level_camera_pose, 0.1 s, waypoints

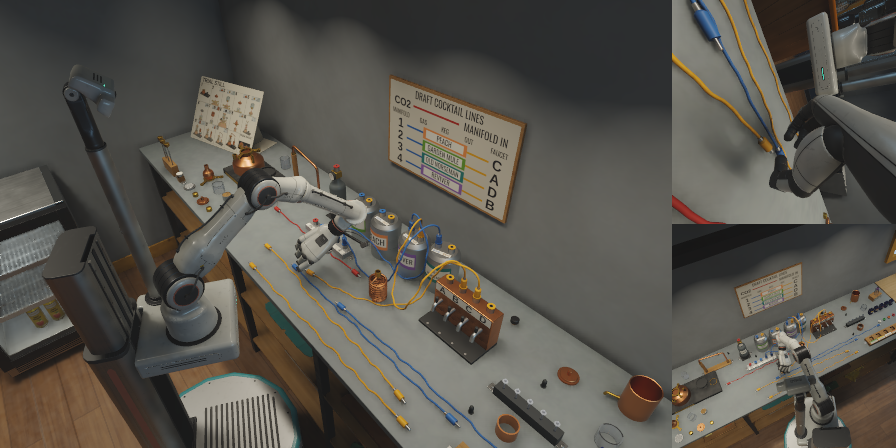R -175 1180 1294, -38 84 39, -70 1 -71, 17, tips 24 40 155, 24 94 156, 9 62 105, -14 57 94, -30 56 84. Base. Camera 2029, -4 61 79, 100 6 0
R456795573462584539430501429017t500500500i500500500m500500500r500500500l500500500 B500500500

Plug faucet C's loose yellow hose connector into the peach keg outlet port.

R456800573458579545428501431013t500504499i500496499m500500499r500500498l500500499
